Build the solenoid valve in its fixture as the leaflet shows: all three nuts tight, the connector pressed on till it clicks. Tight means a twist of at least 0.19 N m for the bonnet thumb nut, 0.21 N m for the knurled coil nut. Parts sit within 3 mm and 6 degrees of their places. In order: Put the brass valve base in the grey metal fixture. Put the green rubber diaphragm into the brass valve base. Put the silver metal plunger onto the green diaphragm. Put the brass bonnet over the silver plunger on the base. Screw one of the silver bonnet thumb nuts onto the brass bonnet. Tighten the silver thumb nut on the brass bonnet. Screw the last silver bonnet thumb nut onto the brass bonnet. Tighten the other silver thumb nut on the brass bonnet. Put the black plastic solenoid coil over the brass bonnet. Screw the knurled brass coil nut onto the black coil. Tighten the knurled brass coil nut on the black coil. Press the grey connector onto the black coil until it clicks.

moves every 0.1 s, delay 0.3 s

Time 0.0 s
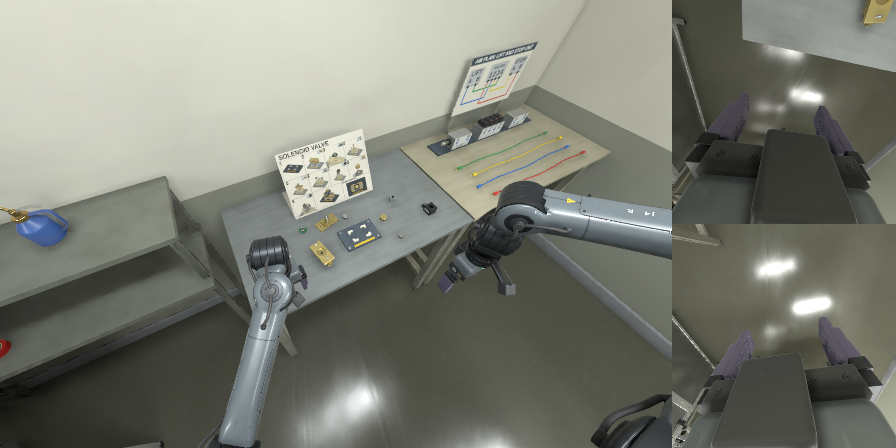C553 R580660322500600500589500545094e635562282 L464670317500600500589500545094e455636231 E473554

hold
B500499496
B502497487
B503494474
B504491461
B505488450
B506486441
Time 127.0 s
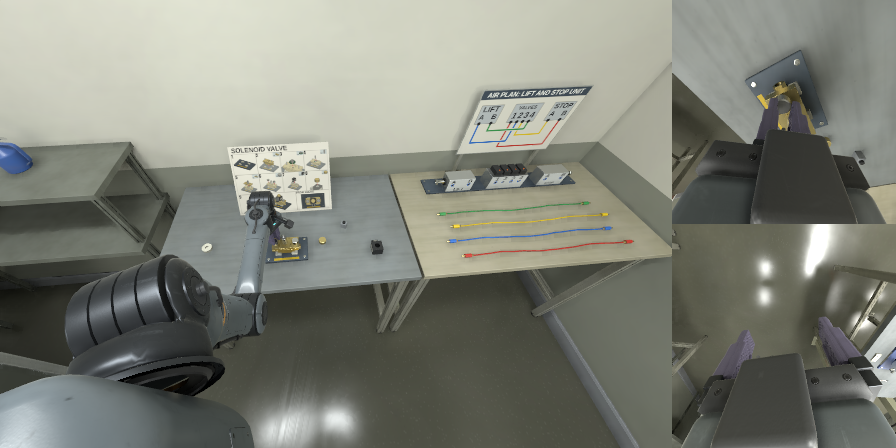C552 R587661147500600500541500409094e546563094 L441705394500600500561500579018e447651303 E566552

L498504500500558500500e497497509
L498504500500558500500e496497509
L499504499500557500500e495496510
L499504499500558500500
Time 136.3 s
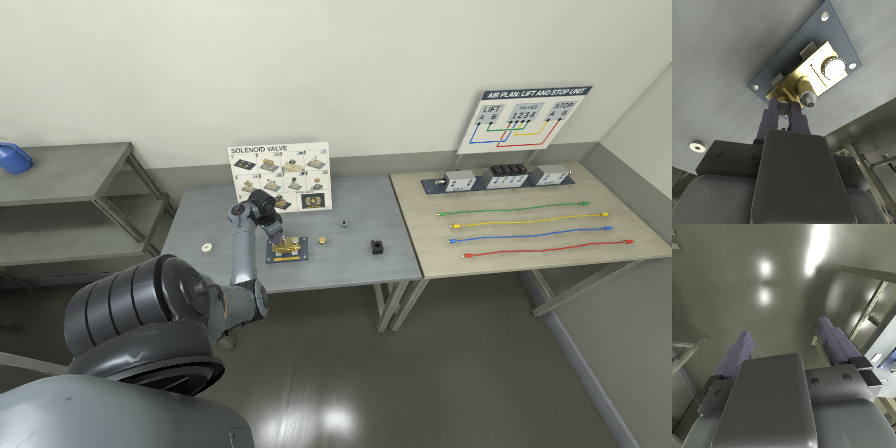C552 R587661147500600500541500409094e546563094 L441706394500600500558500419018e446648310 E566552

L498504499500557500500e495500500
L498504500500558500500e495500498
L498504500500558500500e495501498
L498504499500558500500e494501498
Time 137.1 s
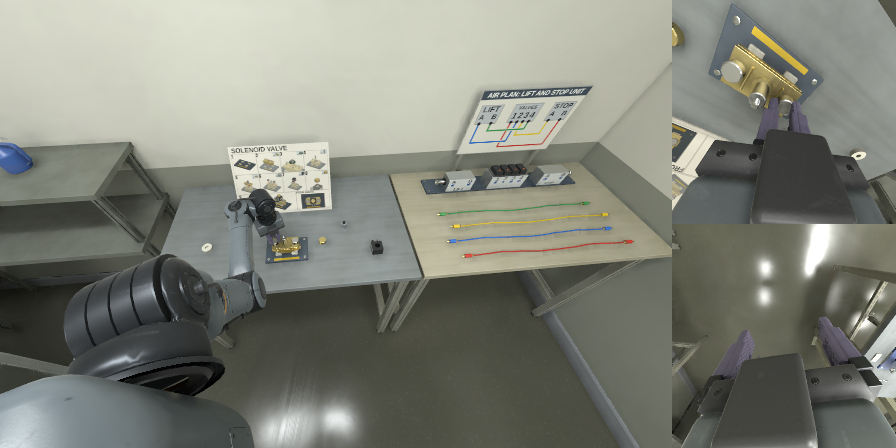C552 R587661147500600500541500409094e546563094 L441706394500600499409500458018e445647314 E566552

L498504500500554501500e489496506
L498500500501533500500e495498504
L498498500500511500500
L499497499
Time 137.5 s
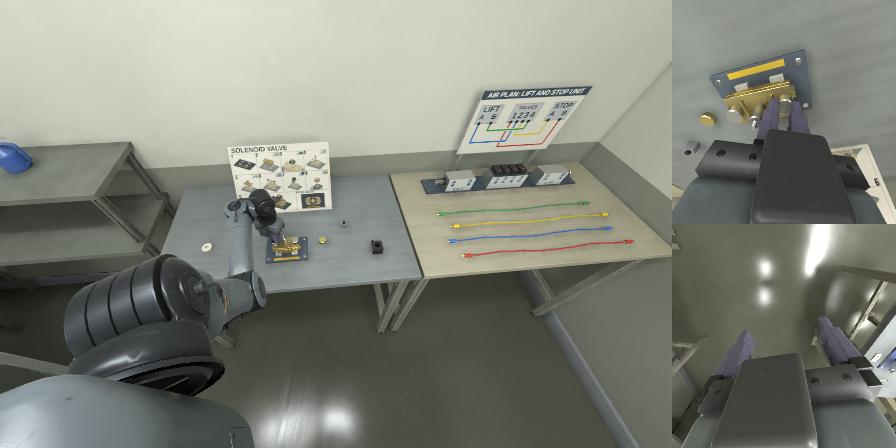C552 R587661147500600500541500409094e546563094 L441706393500600499410501543018e444646315 E566552

L500498500
hold
hold
L500500500500477500500
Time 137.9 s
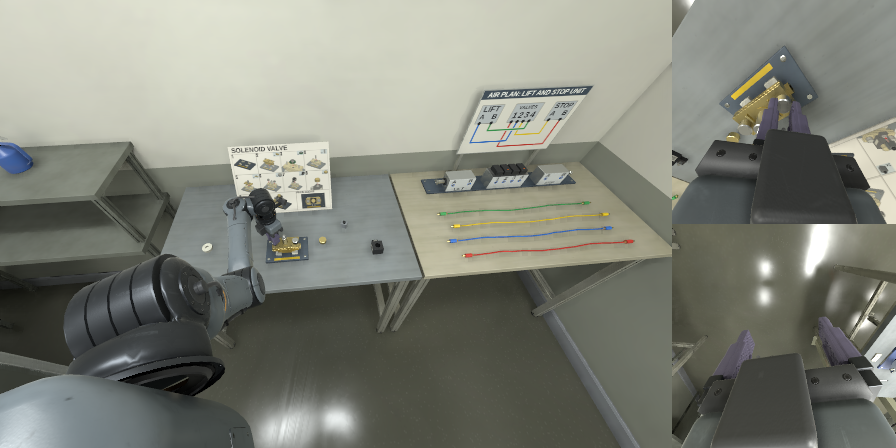C552 R587661147500600500541500409094e546563094 L440705393500600500426500567018e444645316 E566552

L500500500500453500500
L501500499500446500500
L500500500501446500500
L500500500501446501500
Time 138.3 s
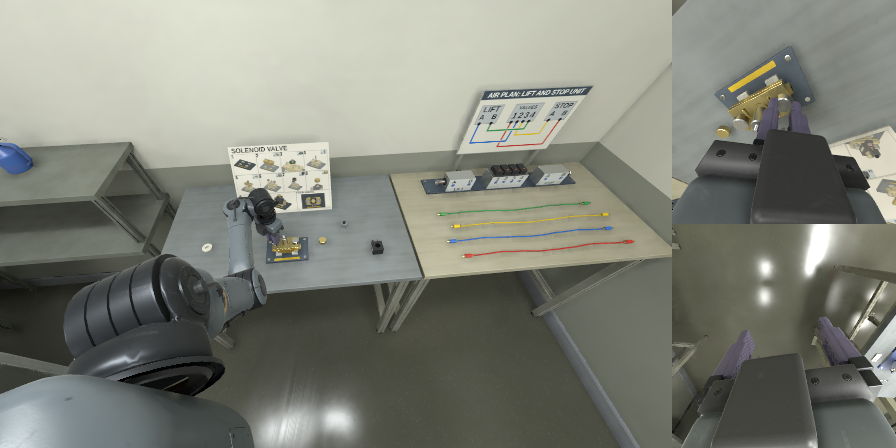C552 R587661147500600500541500409094e546563094 L440705393500600500412500547018e445646315 E566552

L500500500500445501500
L500501500500445500500
L499500500500446500500
L500500499500446500500
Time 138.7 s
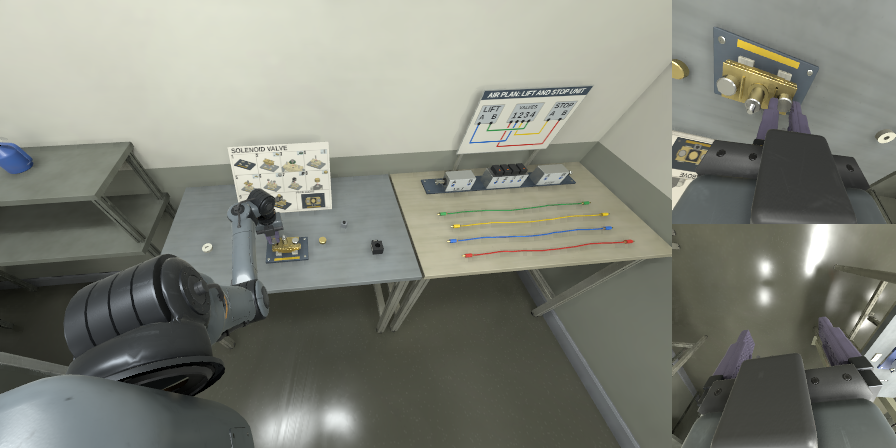C552 R587661147500600500541500409094e546563094 L440705393500600500406500465018e447649310 E566552

L501500500500446501500
L500501500500446501500
L499500500501445500500
L500500500500445500500
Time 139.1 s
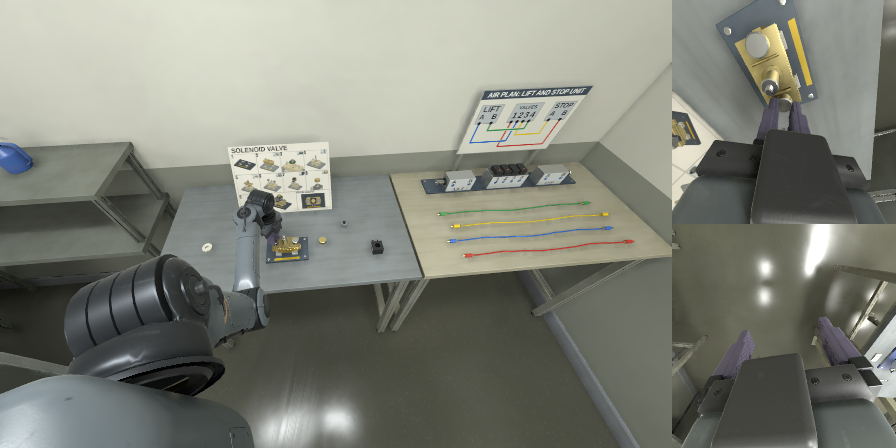C552 R587661147500600500541500409094e546563094 L440705393500600500455500411018e448650306 E566552

L501500500500446500500
L500500501500446501500
L500500500500445500500
L500500500500445500500
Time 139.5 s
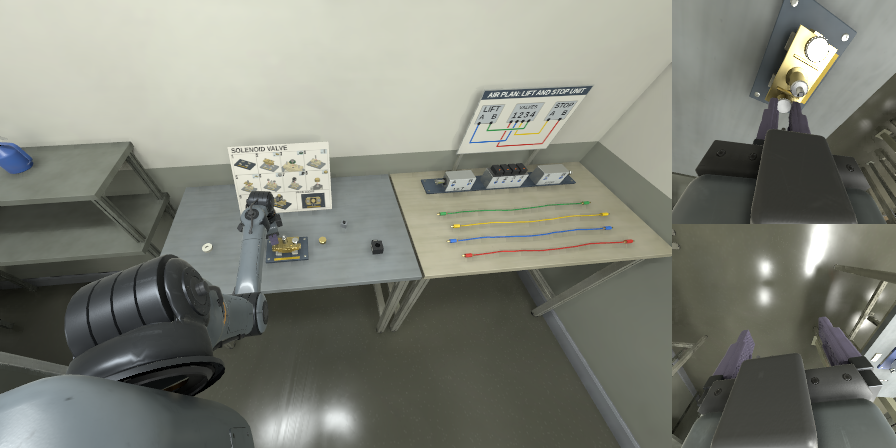C552 R587661147500600500541500409094e546563094 L440705393500600500547499412018e447651303 E566552

L500500500500446500500
L499500500500446500500
L500500500500445500500
L500500500500446500500e498496511
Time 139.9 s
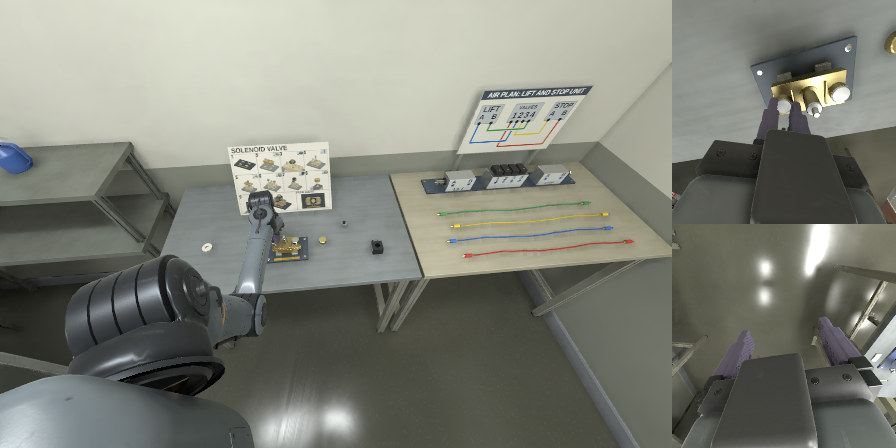C552 R587661147500600500541500409094e546563094 L440705393500600500594500467018e446651303 E566552

L500500500499446500500
L500500501499445500500
L500500500500445501500
L500500500500446501500
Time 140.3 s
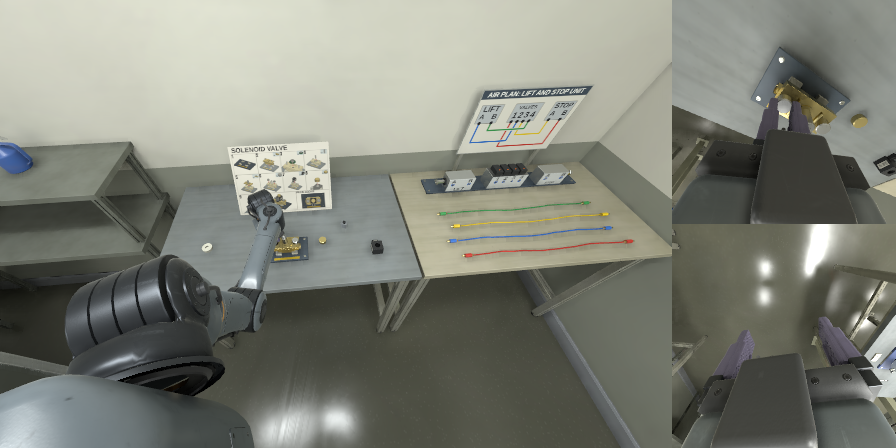C552 R587661147500600500541500409094e546563094 L440705393500600500582499557018e446650306 E566552

L500500500500446500500
L500500500500445500500e502497507
L500500500500446500500e500499502
L500500500500446500500e499500500
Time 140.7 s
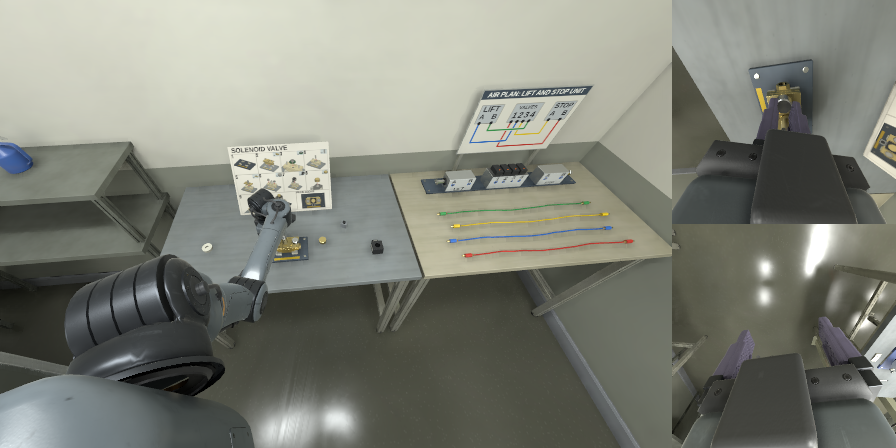C552 R587661147500600500541500409094e546563094 L440705393500600500511500599018e446648312 E566552

L500500500500449500500e500500500
L500500500500469500500
L500500500500490500500
hold
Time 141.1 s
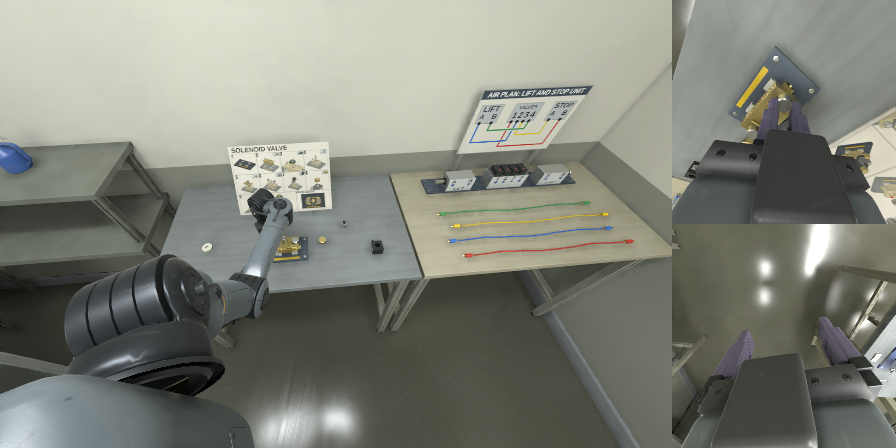C552 R587661147500600500541500409094e546563094 L440705393500600500434500575018e446647314 E566552

hold
L500504500
L500507500500504500500
L501505500500522500500
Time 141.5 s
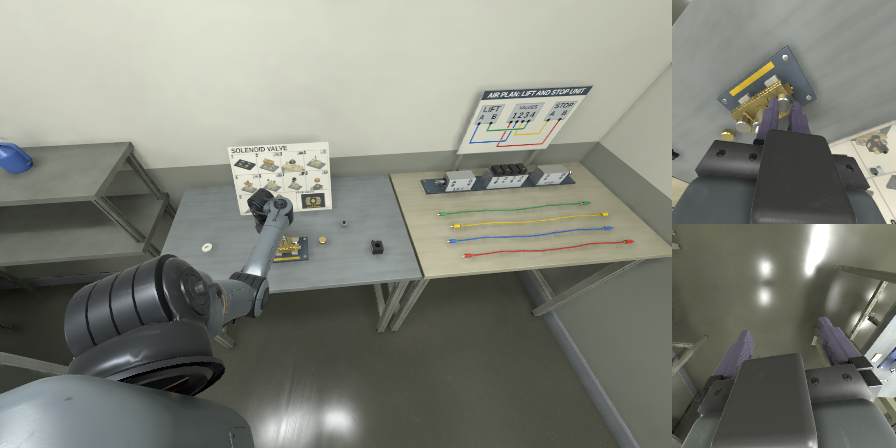C552 R587661147500600500541500409094e546563094 L440705393500600500421500561018e446647314 E566552

L500504499500541500500
L500504498500550500500
L499504498500552500500
L499504498500552500500
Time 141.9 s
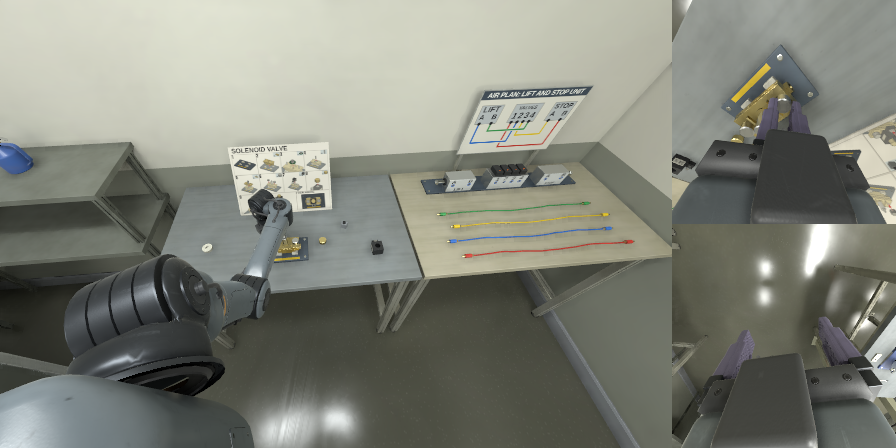C552 R587661147500600500541500409094e546563094 L440706394500600500437500578018e447647313 E566552

L498504498500552500500
L498504499500552501500
L498504499500552501500
L497504499500552500500
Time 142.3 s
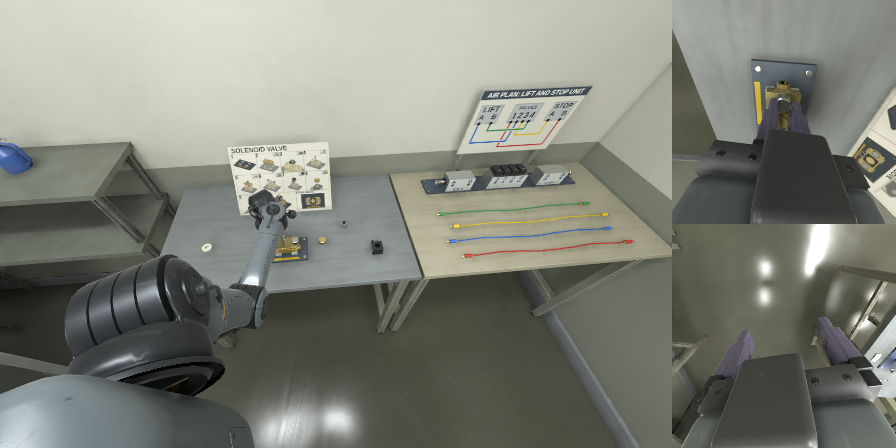C552 R587661147500600500541500409094e546563094 L441706394501600500510500599019e446649308 E566552

L497504500500552500500
L497504500501552500500
L498504499501553500500
L499504499500552500500
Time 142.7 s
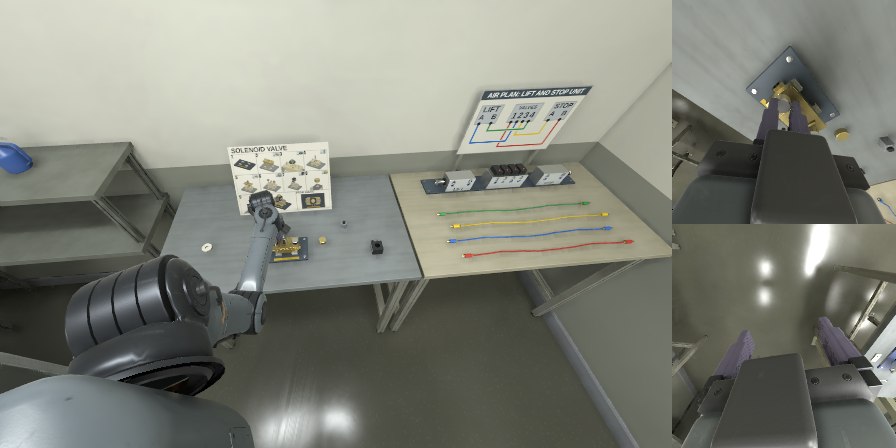C552 R587661147500600500541500409094e546563094 L441706393500600499578500563018e446651305 E566552

L500504500500552500500
L500504499500553500500
L500504498500549500500
L499501497500530500500
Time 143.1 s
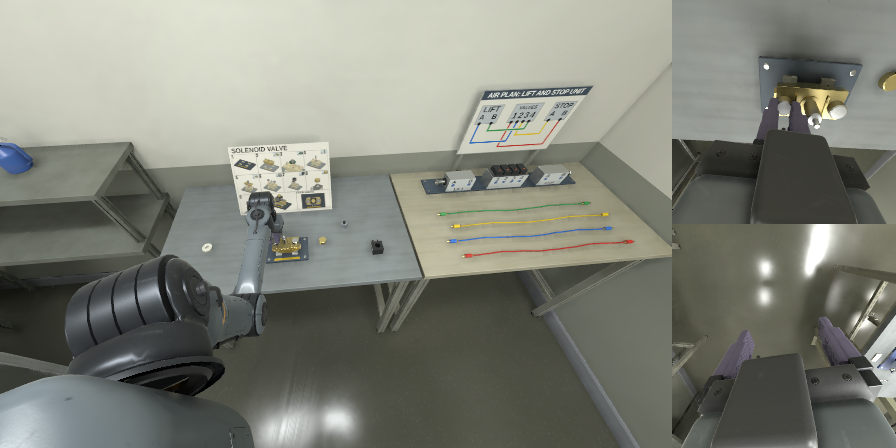C552 R587661147500600500541500409094e546563094 L440706394500600500599500489018e447651303 E566552

L499498497
L499497499
hold
L500499501500500500500
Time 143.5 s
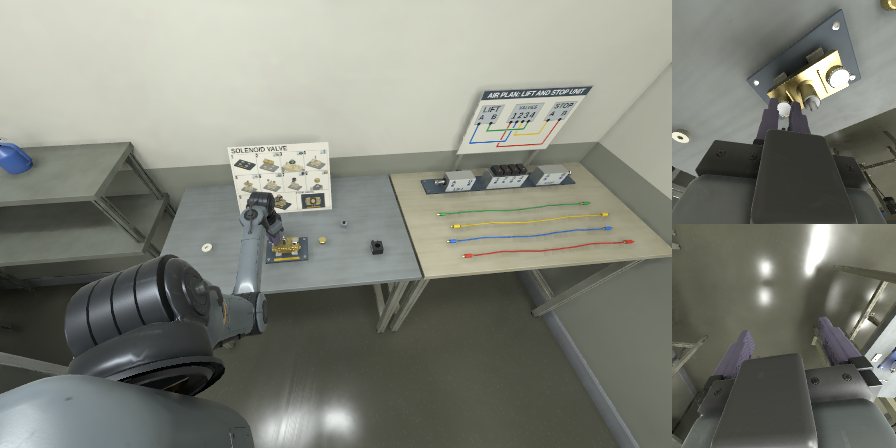C552 R587661147500600500541500409094e546563094 L440706393500600500578500437018e447651303 E566552

hold
L500500500500500500512
hold
hold
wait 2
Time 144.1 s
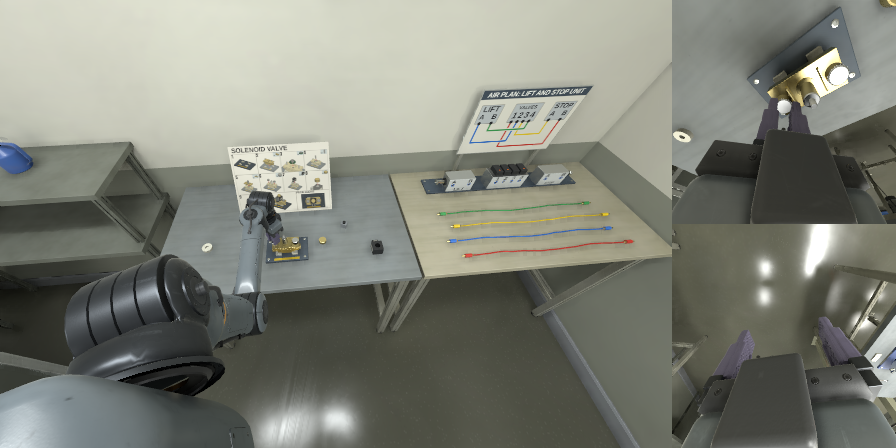C552 R587661147500600500541500409094e546563094 L440705393500600500578500437018e447651303 E566552

hold
hold
hold
hold
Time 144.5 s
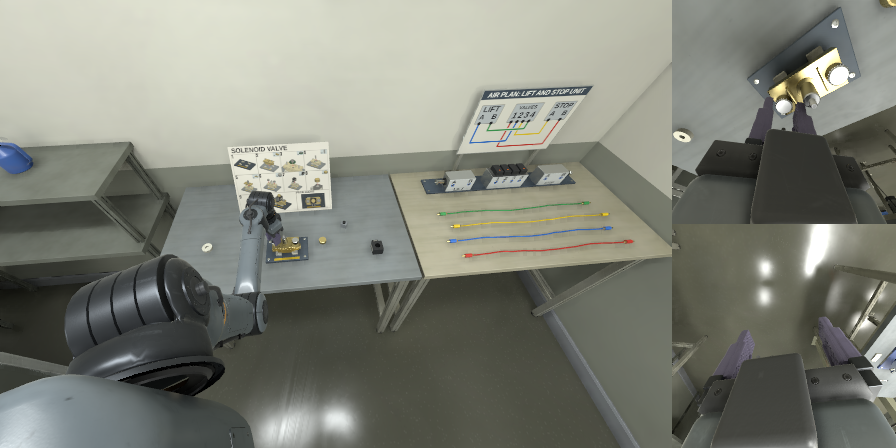C552 R587661147500600500541500409094e546563094 L440705393500600500578500437030e447651303 E566552

L500504500
L500508500500500500483
L500507500
hold
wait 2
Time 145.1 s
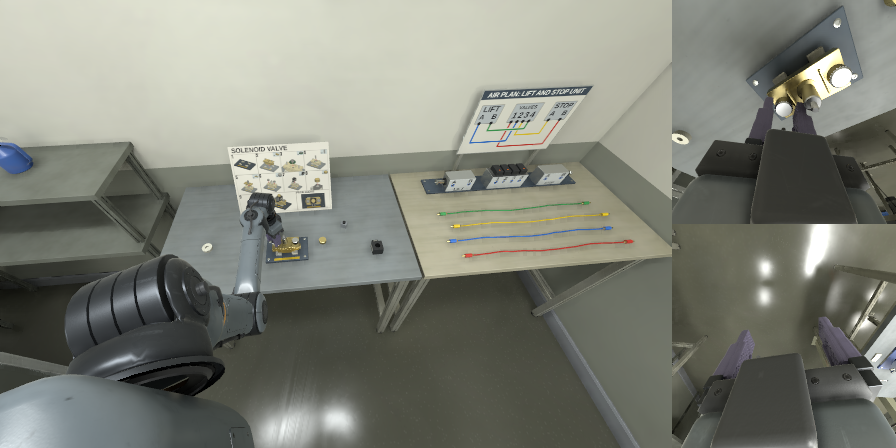C552 R587661147500600500541500409094e546563094 L440707393500600500578500437030e447651303 E566552

hold
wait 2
L500500500500510500500
L500500500500519500500
L500500500500522500500
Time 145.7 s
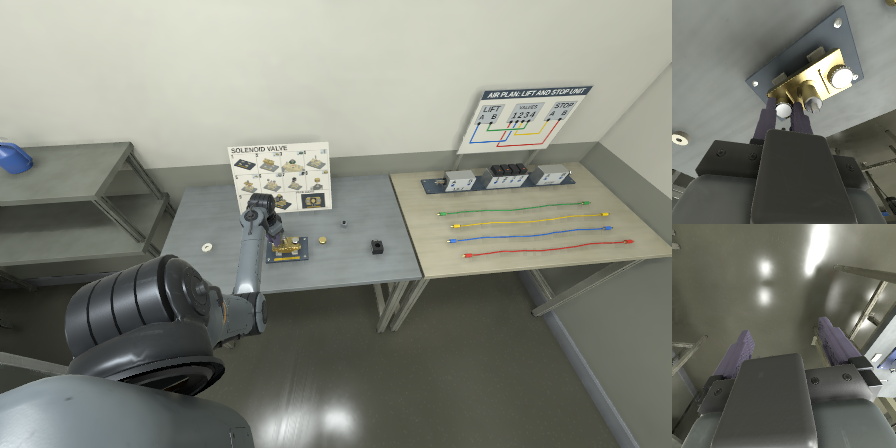C552 R587661147500600500541500409094e546563094 L440707393500600500578500437023e447651303 E566552

L500500500500522500500
L500500500500492500500
hold
hold
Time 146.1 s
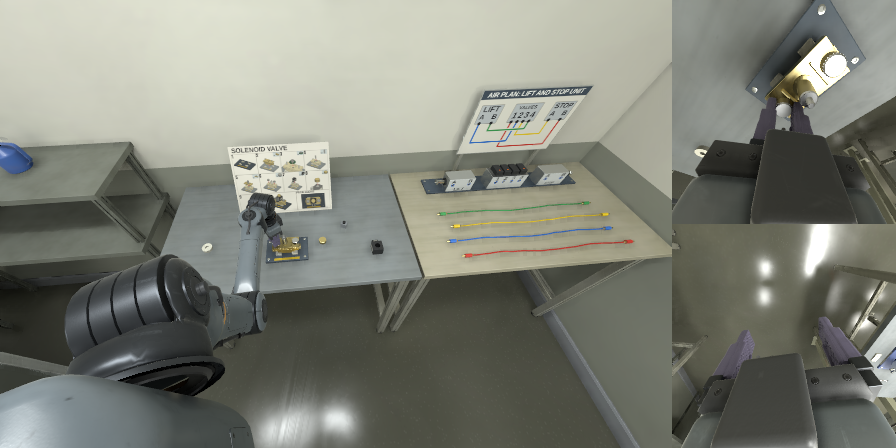C552 R587661147500600500541500409094e546563094 L440707393500600500559500419023e447651304 E566552

hold
hold
L500500501500510500500
L499500501500520500500
L499500501501523500500
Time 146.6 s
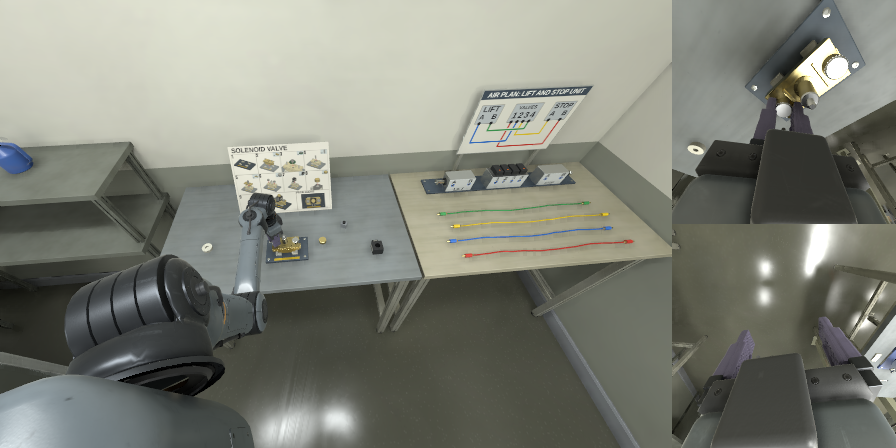C552 R587661147500600500541500409094e546563094 L440707393500600500567500426023e447651304 E566552

L499500501501524501500
L499500501500525501500
L499500501500523500510
L499500501500514500507
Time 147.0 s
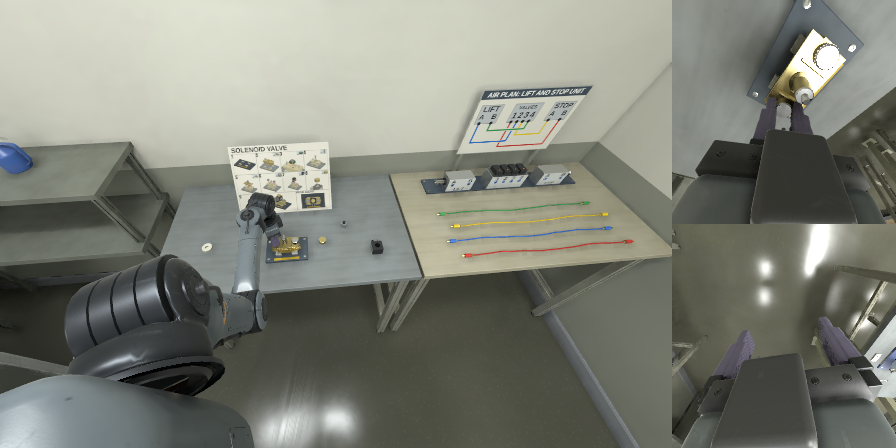C552 R587661147500600500541500409094e546563094 L440707393500600500545500410023e447651304 E566552

hold
L499500501501502500500
hold
L500500500
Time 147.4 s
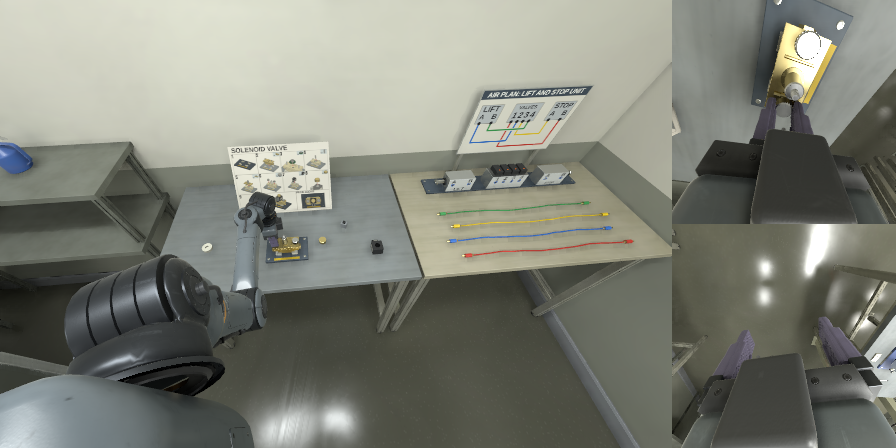C552 R587661147500600500541500409094e546563094 L440707393500600500520500402024e446650306 E566552

hold
hold
hold
L502484499500504500500
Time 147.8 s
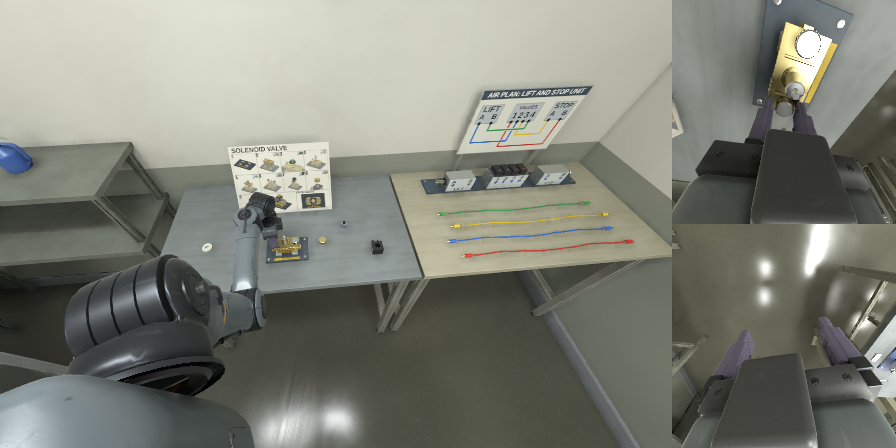C552 R587661147500600500541500409094e546563094 L440707394500600500519500402031e446650305 E566552

L506468498500509500500
L511469497499520500500
L514477495499532500527
L515485495500537500500
L516492495500537501500
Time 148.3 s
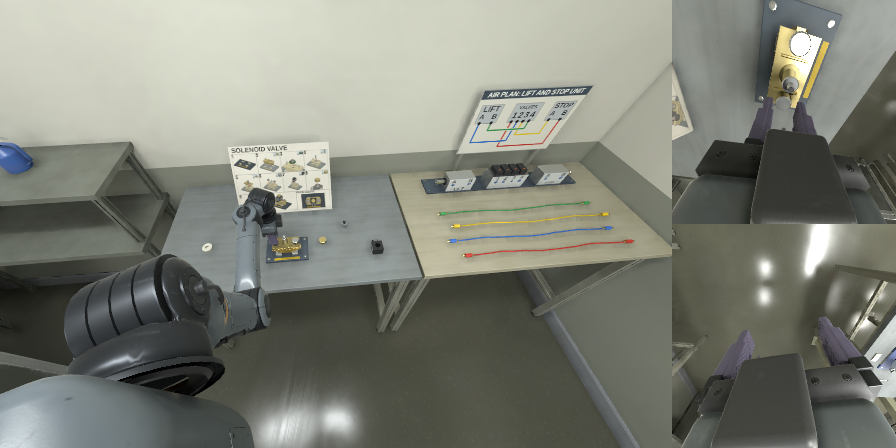C552 R587661147500600500541500409094e546563094 L442700393500600501512501401031e450650306 E566552

L516497494499536501500
L516499494499537500500
L516501495499537499500
L516503495500536500500
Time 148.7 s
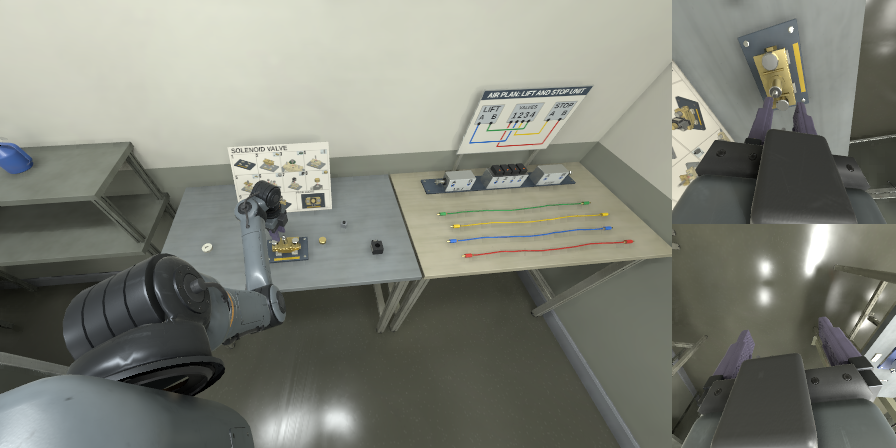C552 R587661147500600500541500409094e546563094 L448693391500600501461501408031e458649307 E566552

L515506495500536500500
L515509495499535500500
L513512496500530500500e497502497
L511516496500525500500e490503496
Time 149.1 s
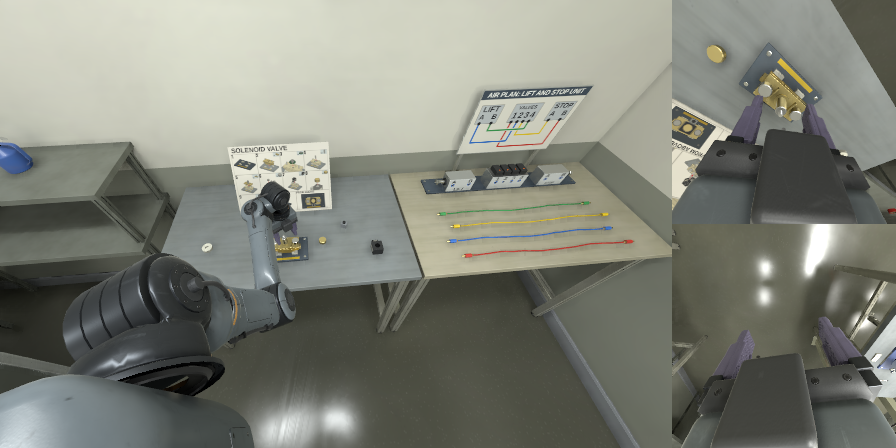C552 R587661147500600500541500409094e546563094 L455693389500600500417500444058e463648307 E566552

L506518496499514500500e487503497
L503515499500504499500e486503499
L501509500
hold
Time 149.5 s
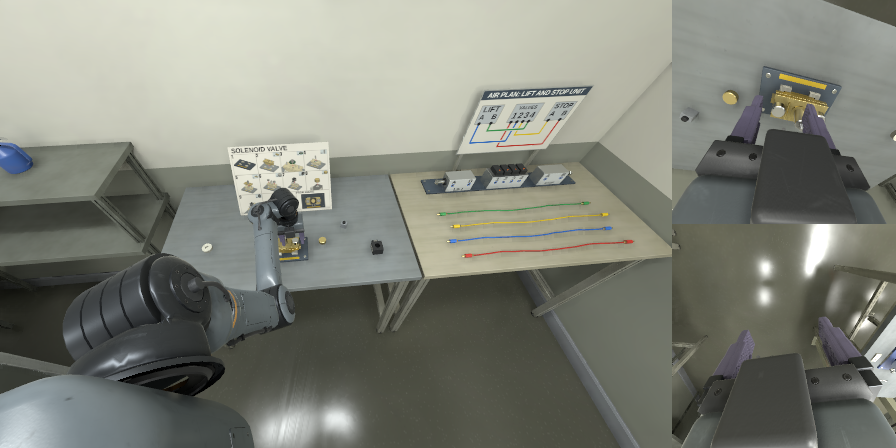C552 R587661147500600500541500409094e546563094 L461699387499600500401499488058e462649306 E566552

hold
hold
hold
B506498500
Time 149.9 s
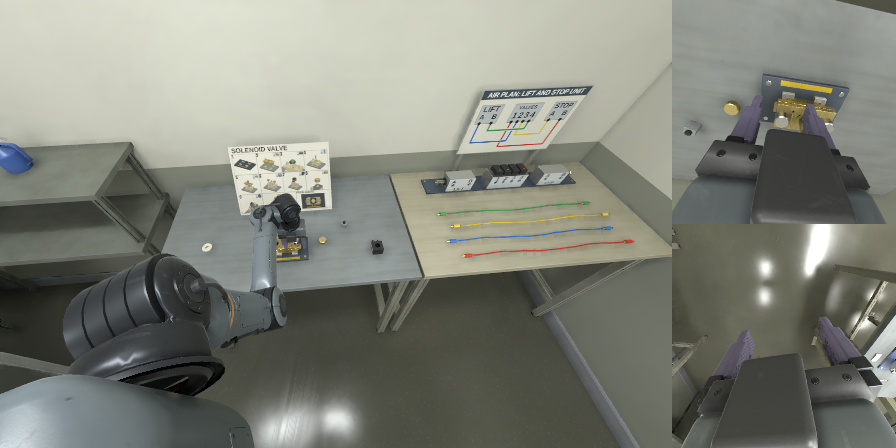C552 R587661147500600500541500409094e546563094 L462703386500600500400500492058e458650306 E566552

B515495500
B526491500
B536487500
B545484500
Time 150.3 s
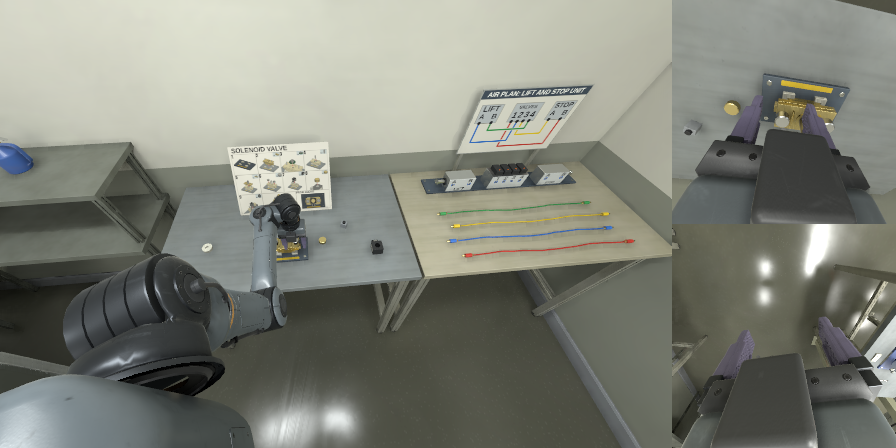C552 R592663147500600500542500409094e551565094 L465705386500600500400500491058e462651306 E566552

B552482500
B556480500
B559479500
B560479499
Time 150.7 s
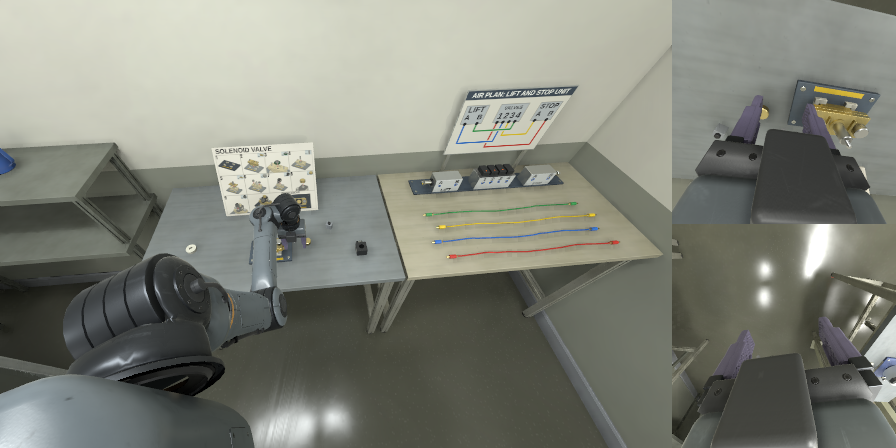C551 R587660144500600500541500409094e542562091 L463702384500600500400500492058e456649304 E566552

B560479499
B558480500
B553482500
B546484500
